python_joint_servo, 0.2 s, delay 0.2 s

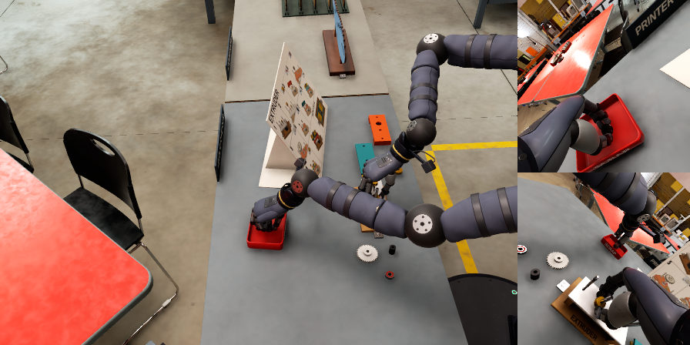R joints 76 25 -101 113 34 -66 78, 474 20 911, 0 4 -100, 91 41 2, 13, tips 15 31 124, 23 60 125, 6 60 125, -10 43 56, -22 42 51. L joints 61 8 -54 40 26 -55 40, 755 142 859, 0 0 -100, -99 -13 0, 13, tips 14 -32 124, 23 -60 125, 6 -60 125, -10 -43 56, -22 -42 50. Torso joints 742. Base. Camera 488 973 1923, 23 -68 -70, -96 -25 -7
right.servo_j([1.326, 0.439, -1.759, 1.967, 0.598, -1.153, 1.363])
right.gripper.move(0.013)
right.move_thumb(0.015, 0.031, 0.124)
right.move_index(0.023, 0.060, 0.125)
right.move_middle(0.006, 0.060, 0.125)
right.move_ring(-0.010, 0.043, 0.056)
right.move_little(-0.022, 0.042, 0.051)
left.servo_j([1.059, 0.141, -0.941, 0.699, 0.450, -0.964, 0.691])
left.gripper.move(0.013)
left.move_thumb(0.014, -0.032, 0.124)
left.move_index(0.023, -0.060, 0.125)
left.move_middle(0.006, -0.060, 0.125)
left.move_ring(-0.010, -0.043, 0.056)
left.move_little(-0.022, -0.042, 0.050)
torso.move(0.742)
base.move(0.000, 0.000, 0.000)

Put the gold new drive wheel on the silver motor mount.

right.servo_j([1.344, 0.444, -1.743, 1.987, 0.624, -1.172, 1.357])
right.gripper.move(0.020)
right.move_thumb(0.015, 0.027, 0.124)
right.move_index(0.023, 0.063, 0.125)
right.move_middle(0.006, 0.064, 0.125)
right.move_little(-0.021, 0.041, 0.051)
left.servo_j([1.065, 0.157, -0.935, 0.746, 0.452, -1.004, 0.694])
left.gripper.move(0.020)
left.move_thumb(0.014, -0.028, 0.125)
left.move_index(0.024, -0.064, 0.125)
left.move_middle(0.006, -0.064, 0.125)
left.move_ring(-0.010, -0.043, 0.055)
left.move_little(-0.021, -0.042, 0.050)
